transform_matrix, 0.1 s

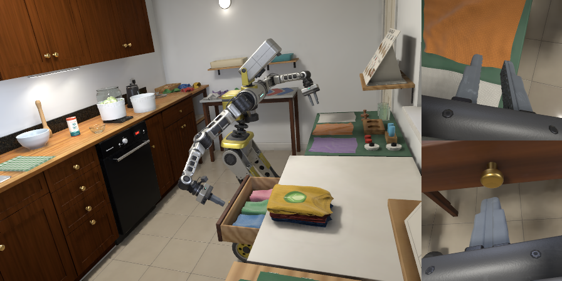R 37 -642 729, 82 12 -56, 14 -99 1, 0. L 389 357 966, 31 -29 -90, -94 6 -34, 24. Base. Camera 604 -1891 1501, -40 86 -31, 92 38 -14
right matrix: 0.551 0.143 0.822 0.037 0.084 -0.990 0.116 -0.642 0.830 0.005 -0.558 0.729; gripper: 0.000
left matrix: -0.157 -0.938 0.310 0.389 -0.954 0.063 -0.294 0.357 0.257 -0.342 -0.904 0.966; gripper: 0.024
base: 0.000 0.000 0.000

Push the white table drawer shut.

right matrix: 0.552 0.143 0.822 0.046 0.083 -0.990 0.117 -0.641 0.830 0.004 -0.558 0.728
left matrix: -0.157 -0.938 0.310 0.389 -0.954 0.062 -0.294 0.357 0.257 -0.342 -0.904 0.966
